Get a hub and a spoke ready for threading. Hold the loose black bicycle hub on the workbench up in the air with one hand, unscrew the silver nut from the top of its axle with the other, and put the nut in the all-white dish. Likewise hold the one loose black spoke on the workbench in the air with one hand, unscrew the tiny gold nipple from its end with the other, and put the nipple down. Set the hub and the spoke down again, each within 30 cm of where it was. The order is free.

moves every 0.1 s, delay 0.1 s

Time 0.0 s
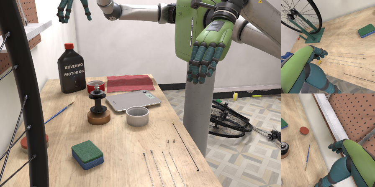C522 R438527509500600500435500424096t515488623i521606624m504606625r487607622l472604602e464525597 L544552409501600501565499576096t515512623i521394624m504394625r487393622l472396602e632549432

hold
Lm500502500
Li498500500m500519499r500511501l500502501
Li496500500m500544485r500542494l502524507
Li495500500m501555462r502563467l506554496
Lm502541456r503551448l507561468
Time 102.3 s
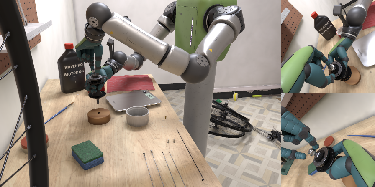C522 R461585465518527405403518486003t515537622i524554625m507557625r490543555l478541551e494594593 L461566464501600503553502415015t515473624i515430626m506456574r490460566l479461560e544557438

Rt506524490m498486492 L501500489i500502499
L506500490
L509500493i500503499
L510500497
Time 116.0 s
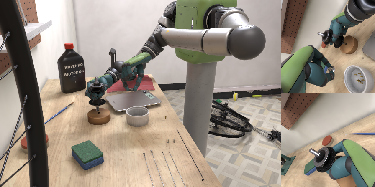C522 R461593466517524405402512485001t515538622i523552624m509555623r490543555l477542550e499598595 L495586465495591460599510510005t516467624i515439625m507456567r490459560l478459554e574534421

L511521498496510499500
L505523496498505500500
L502524495
L500520495
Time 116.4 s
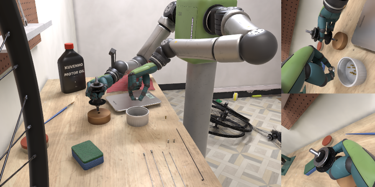C522 R461593466517524405402512485001t515537622i523552624m509554623r490543555l477542550e499598595 L499595464491589456600509497005t516467624i515439625m507456567r490459560l478459554e583537420

L499515497
L499508499
L500502500500501500500
hold
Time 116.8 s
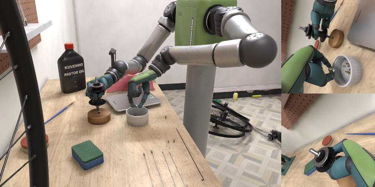C522 R461593466517524405402512485001t515537622i523552624m509554623r490543555l477542550e499598595 L499601463491589456600509497005t516467624i515439625m507456567r490459560l478459554e583539420

L500499500500500500500
R500500500 Lt500497500i501505499
R501502500501500498500
R502504500502500497500
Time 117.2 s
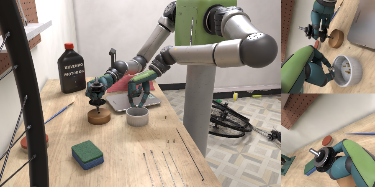C522 R461593466518524405402514485001t515537622i523552624m509554623r490543555l477542550e499598595 L499600463491589456600509497005t516468624i516439625m507456567r490459560l478459554e583539420

R502504500 Lt500494499
R501504500t506523491i498489496m496486491 L500500500
R500505501
R500506501
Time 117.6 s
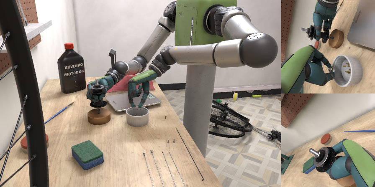C522 R462595466518525405402515486001t516537623i524553624m508555624r490543555l477542550e499598595 L499600463491589456600509497004t515467625i516439625m507456567r490459560l478459554e583539420

R500505500m498487492
R500505500
R500505500
R500505500
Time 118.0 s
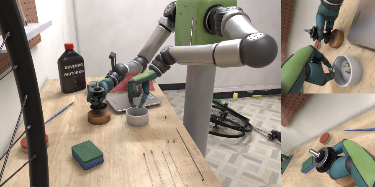C522 R462598466518525405402515486002t515537623i524553625m506555624r490543555l477542550e500599595 L499600463491589456600509497004t515467625i516439626m507456567r490459560l478459554e583539420

R500504500
R500504500
R500504500
R500504500
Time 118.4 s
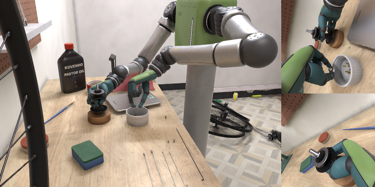C522 R462600466518525405402515486002t515537623i524553625m506555624r490543555l477542550e501600595 L499600463491589456600509497004t515467625i516439626m507456567r490459560l478459554e583539420

R500503500
R500504500
R500500500
hold
hold
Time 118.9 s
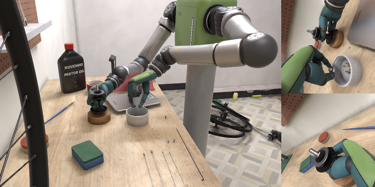C522 R462600466518525405402515485001t516537623i524553625m506555624r490543555l477542550e501600595 L499600463491589456600509497004t515467625i516439626m507456567r490459560l478459554e583539420

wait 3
Rt505522491m499488493
Rt502511497i498495498m499494497
R500500500500500499500t500499500i500500501m500499500
Ri500501500m500501500
Rt501499499i500501499m500501499
Rt501499500i500501499m500502499
